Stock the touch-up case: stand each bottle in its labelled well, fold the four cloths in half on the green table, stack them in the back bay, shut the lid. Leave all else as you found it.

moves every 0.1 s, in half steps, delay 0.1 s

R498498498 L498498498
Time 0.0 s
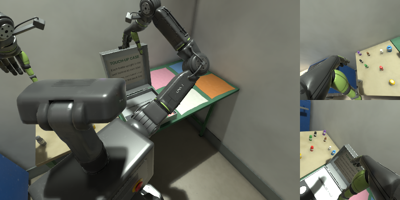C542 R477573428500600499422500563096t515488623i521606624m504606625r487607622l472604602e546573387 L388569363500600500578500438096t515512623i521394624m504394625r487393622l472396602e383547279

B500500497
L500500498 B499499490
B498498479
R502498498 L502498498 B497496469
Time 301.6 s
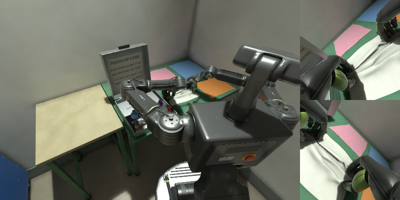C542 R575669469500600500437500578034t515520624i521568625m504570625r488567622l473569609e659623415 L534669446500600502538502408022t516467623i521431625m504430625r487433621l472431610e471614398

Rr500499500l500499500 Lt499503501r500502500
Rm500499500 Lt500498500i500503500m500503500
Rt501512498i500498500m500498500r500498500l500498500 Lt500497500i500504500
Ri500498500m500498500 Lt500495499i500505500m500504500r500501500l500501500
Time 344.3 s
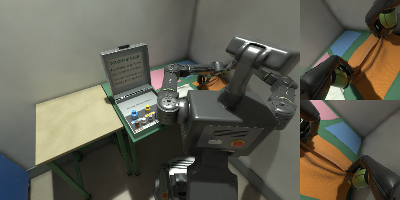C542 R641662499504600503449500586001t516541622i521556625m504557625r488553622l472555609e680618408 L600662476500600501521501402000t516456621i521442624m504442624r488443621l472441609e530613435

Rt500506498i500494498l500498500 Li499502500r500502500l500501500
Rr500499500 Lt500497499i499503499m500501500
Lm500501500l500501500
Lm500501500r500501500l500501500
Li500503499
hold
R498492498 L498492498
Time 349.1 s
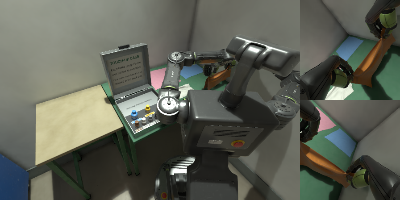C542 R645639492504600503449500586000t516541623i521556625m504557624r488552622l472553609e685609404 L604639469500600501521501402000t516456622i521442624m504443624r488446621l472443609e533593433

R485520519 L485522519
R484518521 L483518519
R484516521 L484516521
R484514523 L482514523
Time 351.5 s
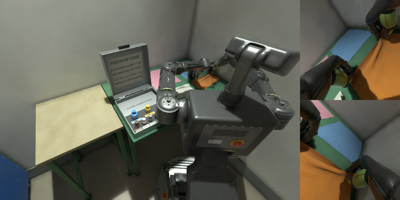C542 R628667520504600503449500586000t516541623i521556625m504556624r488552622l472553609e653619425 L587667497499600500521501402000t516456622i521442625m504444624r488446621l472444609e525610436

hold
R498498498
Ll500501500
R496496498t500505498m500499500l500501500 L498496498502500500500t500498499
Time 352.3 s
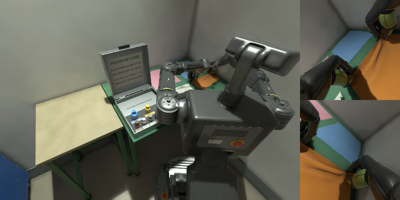C542 R628666521503600506449496586004t515539623i521556625m504558625r488556621l472558609e654619424 L587667498499600505521505402000t516457623i521443625m504444625r488447621l472445609e524610436

R494494502508500503500t500493501l501506500 L498496502508500501500t500512501i500494500m500493500r500491500l500492500
R494492502506500504500t500493500i500506500m500506500r500506500l500508500 L498496502508500501500t499512501i500492500m500492500r500490500l500491500
R494492502506500506500 L498496502508500501500l500493500
R494494502508500505500t500495500i500505500m500506500r500506500l500506500 L498494502508500501500t500507500i500494500m500494500r500493500l500493500
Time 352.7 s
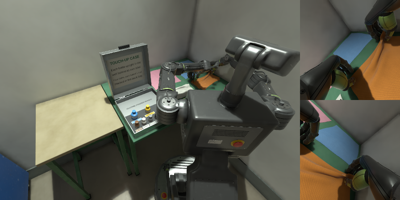C542 R627665522499599511449490586020t515529624i521564625m504564625r488564621l472566610e656621423 L587666499498599511520511403018t515469624i521437625m504436625r488436621l472435609e524610436

R496494502508500503500 L498496502508500501500r500496500
R496494502506500504500t500495500i500506500m500506500r500506500l500505500 L498496502508500501500t500506500i500494500m500494500r500494500l500494500
R494494502508500503500l500504500 L498496502508500501500
R494494502508500503500t500494500i500505500m500505500r500505500l500506500 L498496502508500501500t500506500i500494500m500494500r500495500l500494500
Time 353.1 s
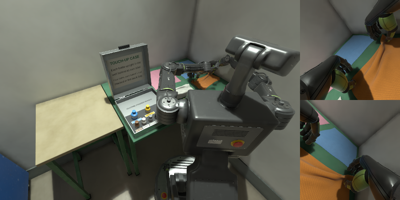C542 R626664524496598517450483585031t515525624i521570625m504570625r488570622l472572610e658622422 L587666500497598517520517404030t515476624i521430625m504430625r488430621l472428609e524610436

R494492502506500506500e502502498 L498496502508500501500
R494494502504500504500i500503500r500503500e500498498 L498498502506500502500r500497500
R496494502504500502500m500501500 L498504500e506496502
R496496502 L498508498e506498500
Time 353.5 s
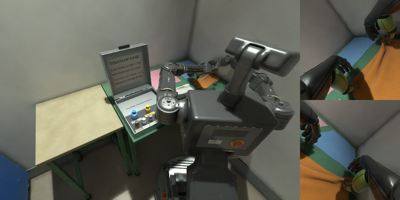C542 R625664525493597521450478584040t514520624i521574625m504574625r488575622l472577610e659623422 L587666501495597522520522405040t515480624i521426625m504425625r488425621l472423609e525610436

R494496502 L500506496
R494496500 L498508498
R494494500 L494502504
R496496502 L490500507
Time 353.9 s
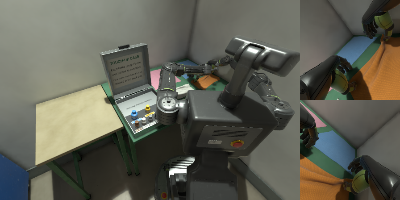C542 R625663526493597522450477584040t514520624i521575625m504574625r488575622l472577610e658623422 L588668501495597522520522405040t515481624i521425625m504425625r488425621l472423609e525610436

R496496502 L489500509
R496496502 L489500511
R494496502 L491500511
L491500509
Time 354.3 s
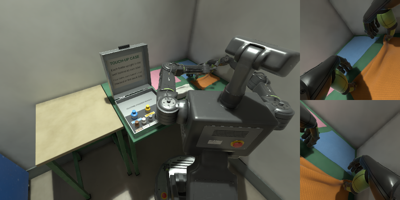C542 R624663527493597522450477584040t514520624i521575625m504574625r488575622l472577610e656622423 L586668503495598522520522404041t515481624i521425625m504425625r488425621l472423609e524611436

R494496500 L489500509
R496496502 L489500509
R494496502 L491500511t499500501
L491500511
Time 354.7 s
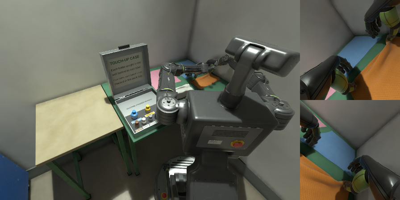C542 R623663528493597522450478584040t514520624i521575625m504574625r488575622l472577610e654622424 L584668506496598521520522404041t515481624i521425625m504425625r488425621l472423609e524611436

R494496500 L491500509
R496496502 L490502507
L492502505
Lt499496499
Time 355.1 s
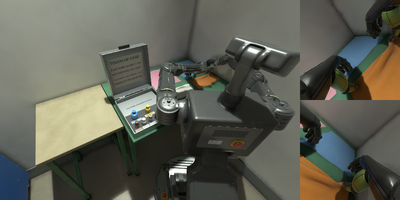C542 R623663529493597522450477584040t514520624i521575625m504574625r488575622l472577610e652622425 L583667507496598521520522404044t516484625i521425625m504425625r488425621l472423609e524611436

Lt499495499
Lt499494499
hold
Lt499495499
hold
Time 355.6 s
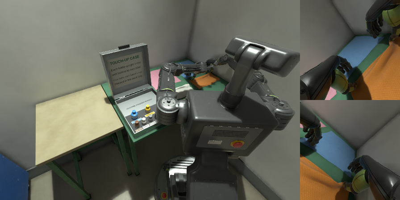C542 R623663529493597522450477584040t514520624i521575625m504574625r488575622l472577610e652622425 L583667508496598521520522404041t515481624i521425625m504425625r488425621l472423609e524611436

hold
hold
Lt499499500
Lt499500500
R498490496 L498488498
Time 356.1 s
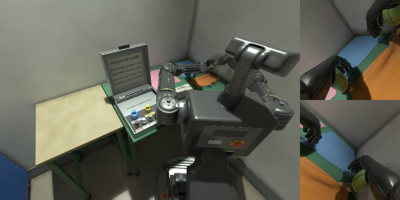C542 R623663529493597522450477584040t514520624i521575625m504574625r488575622l472577610e652622425 L583668508495598522520522405038t515479624i521425625m504425625r488425621l472423609e523611436

R498482496 L498478498
R500476494 L500470496t500502500
R503476490 L501468490
R507480483 L506468479
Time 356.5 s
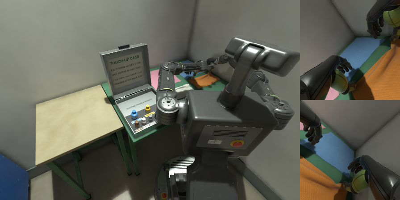C542 R623659528493597522450477584040t514520624i521575625m504574625r488575622l472577610e653620424 L583663508495597522520522405039t514479624i521425625m504425625r488425621l472423609e523609436

R510486477 L512470471t501501500
R514492471 L517472465e502478498
R518494467 L519472460
R518494467 L519470458
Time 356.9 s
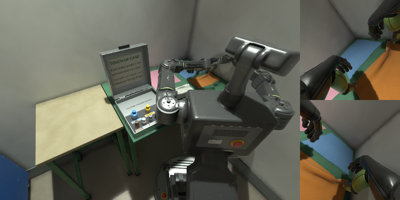C542 R626657523493597522450477584040t514520624i521575625m504574625r488575622l472577610e661620421 L586657501496597522520523405040t515481624i521425625m504425625r488425621l472423609e523605436

R516496467 L517474459
R512494471 L514476467
R510496479 L510482475
R505496488 L505490486500500500500
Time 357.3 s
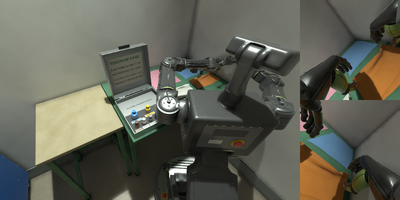C542 R630657517493597522450477584040t514520624i521575625m504574625r488575622l472577610e670621416 L590652494495597522520523405040t515481624i521425625m504425625r488425621l472423609e523602436

L500496494
hold
hold
hold
hold
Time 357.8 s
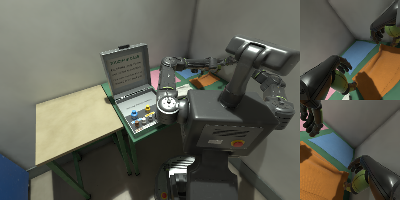C542 R630656516493597522450478584040t514520624i521575625m504574625r488575622l472577610e671621415 L590651493495597522520523405040t515481624i521425625m504425625r488425621l472423609e524601436

hold
R498496498
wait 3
R494490498498504498500t501497500i500502500m500503500r500502500l500503500 L494492502498504500500t500503500i500498500m500498500r500498500l501497500
R492484501498506498500t501495500i500505500m500505500r500505500l500505500 L488488507498508500500t500505500i500495500m500495500r500495500l501495500
R490480501498508498500 L485486511498508498500
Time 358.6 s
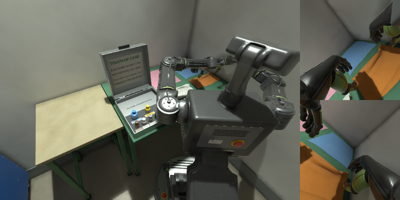C542 R630655517494598521452479585043t515518624i521576625m504576625r488576622l472578610e671620415 L590651493496598521518522404042t515482624i521425625m504424625r488424621l472422609e523601436

R490480501496508498500t500495500i500505500m500505500r500505500l500505500 L485486511496508498500t500506500i500494500m500494500r500495500l500495500
R490478501496508498500t500496500 L485484511496508500500
R492480501496508498500t500495500i500504500m500505500r500505500l500505500 L485486509496508500500t500505500i500495500m500495500r500495500l500495500
R490480501498506498500t500496500i500504500 L487486509496508498500
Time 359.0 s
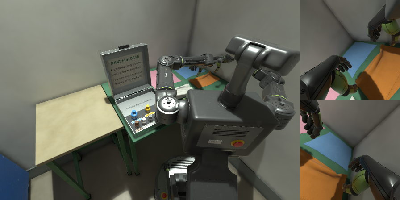C542 R628652517496598519457481588054t515513624i521581625m504581625r488582622l472584610e669617417 L587648496497598519512519403055t515488624i521418625m504418625r488418621l473416609e519600436

R490480501498506498500t500495500i500505500m500505500r500505500l501504500 L487486511496508498500t500505500i500495500m500495500r500495500l500496500
R490480499496508498500t500496500m500504500 L485486511496508500500l500498500
R490480501496508498500t500495500i500504500m500505500r500504500l500504499 L487486511496508500500t500505500i500496500m500496500r500495500l500496499
R490480501496508498500t500496500i500504500r500504500l500503499 L487486509496508498500i500497500m500497500
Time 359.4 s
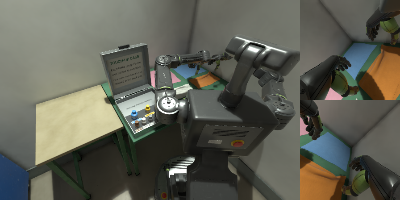C542 R627648518498599516462484591064t515508624i521586625m504587625r488587622l473589609e667614419 L584646499498599515506516401065t515493624i521413625m504413625r488413621l472411609e516599436

R490480501496508496500t500495500i500505500m500505500r500505500l500504498 L485486509496508498500t500504500i500496500m500496500r500496500l500496499
R490478501498508496500t500496500i500504500r500504500l500503499 L485486511496508500500t500504500i500496500m500496500r500496500l500497499
R490480499498508498500t500495500i500505500m500505500r500505500l500504498 L487486511498508500500t500504500i500496500m500496500r500496500l500496499e490492497
R492480501496506498500t500496500e485482509 L487486509498508498500t500504500i500496500m500496500r500496500l500496498
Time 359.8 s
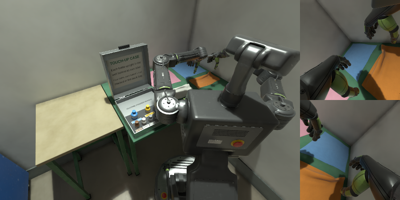C542 R625644518501599514467487594075t515502624i521592625m504592625r488592622l473592608e664611420 L582643501499599512500512401074t515497624i521409625m504408625r487408622l473408608e513599436

R494482500496506498500e483480507 L487486509496508500500e496496500
R494488500
R496496498
hold
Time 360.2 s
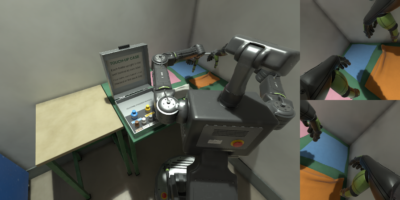C542 R624641519502599511470490595081t515499624i521594625m504594625r488595622l473592608e662608422 L580641503500599510495510401080t515501624i521405625m504405625r487405622l473408608e511597435

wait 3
L498498498
R500500496
hold
hold
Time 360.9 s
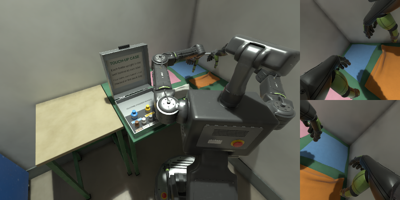C542 R624642519502599511470490595081t515499624i521594625m504594625r488595622l473592608e662608422 L580641503500599510496510401080t515501624i521405625m504405625r487405622l473408608e511597435

hold
B503499504
B513495515
B526489529
B537485540
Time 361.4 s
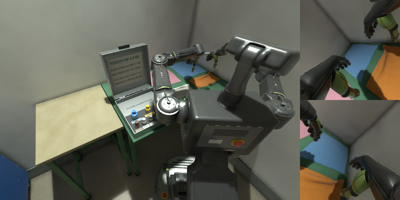C542 R622641521502599512469489594081t515499624i521594625m504594625r488595622l473592608e661608425 L578641504500599511497511401080t515501624i521405625m504405625r487405622l473408608e511597436

B543484545
R500502504 B542484545
B536486539
B525491527
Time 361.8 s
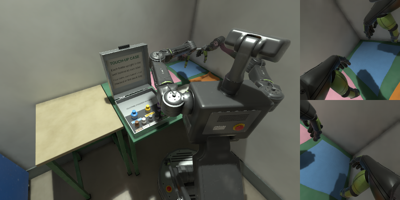C542 R606643545500599511457490590081t515499624i521594625m504594625r488595622l473592608e657608454 L565642523498600510510510401080t515501624i521405625m504405625r487405622l473408608e507597445

B511496512
hold
hold
hold
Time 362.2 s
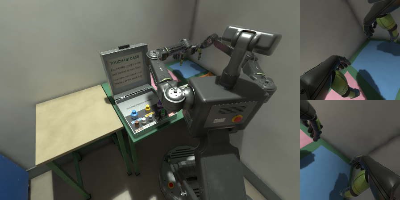C542 R598641552500599512452490587081t515499624i521594625m504594625r488595622l473592608e655608464 L558641528498599510515510402080t515501624i521405625m504405625r487405622l473408608e504597448

hold
hold
hold
hold
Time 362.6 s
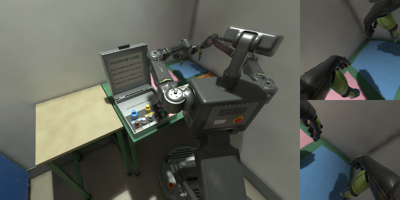C542 R599642552500599511452490587081t515499624i521594625m504594625r488595622l473592608e654608464 L558642528498599510515510402080t515501624i521405625m504405625r487405622l473408608e505597448

hold
hold
R500508504498502498500 L500508504498500500500
R503520510498504498500 L505522512
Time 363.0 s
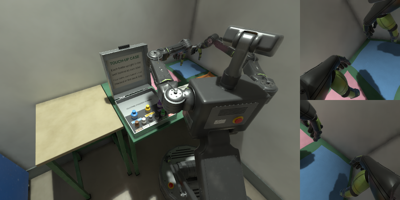C542 R599641552500599512452489587081t515499624i521594625m504594625r488595622l473592608e655608464 L558641528498599510515511402080t515501624i521405625m504405625r487405622l473408608e504597448

R505532514496504498500 L507532517496500498500
R507538517496506496500 L508538519494500498500
R509538519496506496500 L509542519494500498500
R509540519496506494500 L510542521496500498500
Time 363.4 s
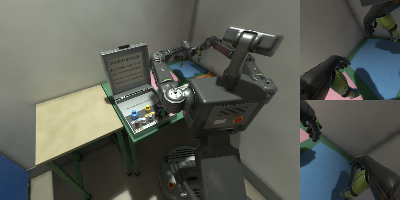C542 R600648555502600508455493589081t515499624i521594625m504594625r488595622l473592608e650610465 L560648531498600506515507401080t515501624i521405625m504405625r487405622l473408608e509601450

R508540519496508494500 L510542521496500498500
R508540519496508496500 L508540521496500498500
R507536514496506498500 L505536518496500498500
R505534508498504498500 L505534512
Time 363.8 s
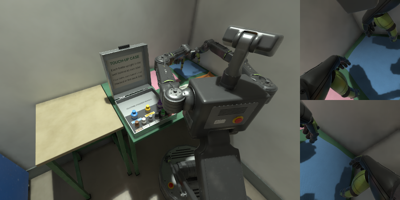C542 R602658560505600504460498592081t515499624i521594625m504594625r488595622l473592608e640613466 L562658537499600502515502401080t515501624i521405625m504405625r487405622l473408608e517607451

R502530504 L502530504500500500500
R500526500 L500528500500500500500
R500522496 L498524498
R500518494 L498520498
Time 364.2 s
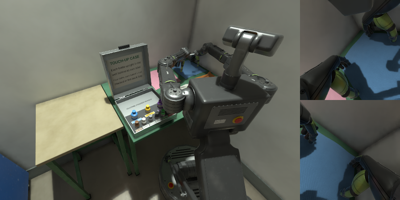C542 R603665562506600503461500592081t515499624i521594625m504594625r488595622l473592608e634615467 L563665539500600501515501401080t515501624i521405625m504405625r487405622l473408608e521612452

R500512496 L500512498
R500508496 L500508496
R498506494 L500506496
R498508494500500498500 L498506496
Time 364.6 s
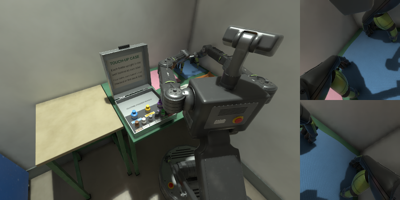C542 R603668562506600503461499592081t515499624i521594625m504594625r488595622l473592608e633617466 L563669539500600501515501401080t515501624i521405625m504405625r487405622l473408608e522614451

R500510494 L498508498
Lt501501501m500501501e506498500
hold
Rm501500500
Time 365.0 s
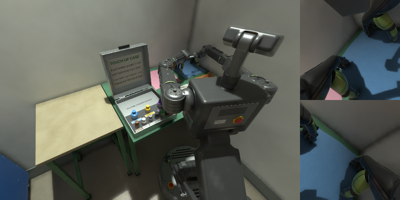C542 R603668562507600503461500592081t514500624i521595625m503595625r488595622l473592608e632617466 L563669539500600501515501401080t515501624i521405625m504405625r487405622l473408608e522614452

Rt501501500i500499500r500496500l499501500 Lt500499500i500502500r500505500l499501500
Rt501505501i500496501m501498500r500494500l499499501 L500508496t500495500i500504500m500502500r500507500l499502501
Rt501510501i499494501m500497500 Lt500490501i500506501m500503500r500506500
Rt501512501i499493501m500496500 Lt501488501i500506501m500504500
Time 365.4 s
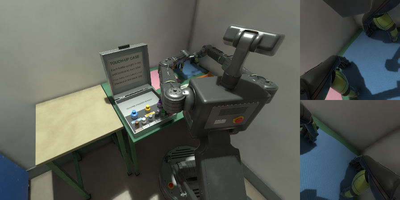C542 R603668562507600503461500592080t514500624i521594625m504595625r488592622l472592608e632617466 L563669539500600501515501401079t515500625i521407625m504405625r487409622l473411609e522613452

Rm500497500 Lt501488501r500502500
Ri500494500 Lt501488500m500505500r500501500
Rt502512500m500498500r500499500l500499500 Li500503500l500501500
Ri500494500 Li500504500r500501500
